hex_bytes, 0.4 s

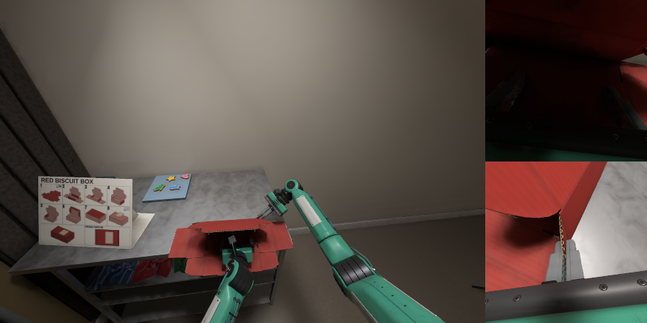R 88 638 531, -74 62 -25, -54 -32 78, 2. L -29 668 430, -8 42 90, 100 0 9, 108. Base. Camera 1545, 0 52 85, 100 0 0

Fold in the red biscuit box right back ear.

8467968286DB652544FFF800800800800800800045800800800
